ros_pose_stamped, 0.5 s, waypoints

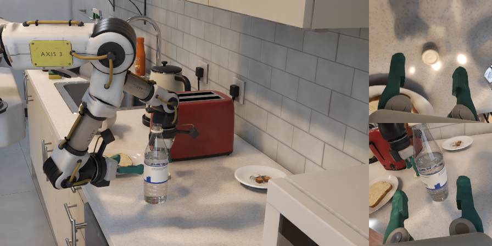R 399 -94 133, 89 41 -21, 42 -91 0, 72. L 561 72 44, 2 -1 -100, -50 -86 0, 70. Camera 79 -1200 627, 37 87 -32, 92 -38 4
right_pose: {position: {x: 0.3986, y: -0.0941, z: 0.1327}, orientation: {x: -0.758, y: -0.170, z: -0.616, w: 0.135}}
right_gripper: {position: 0.0720}
left_pose: {position: {x: 0.5609, y: 0.0716, z: 0.0437}, orientation: {x: 0.966, y: -0.260, z: 0.011, w: 0.002}}
left_gripper: {position: 0.0701}

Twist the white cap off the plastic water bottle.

right_pose: {position: {x: 0.3983, y: -0.0943, z: 0.1328}, orientation: {x: -0.758, y: -0.170, z: -0.615, w: 0.135}}
left_pose: {position: {x: 0.5478, y: 0.0742, z: 0.1043}, orientation: {x: 0.955, y: -0.258, z: 0.146, w: -0.007}}
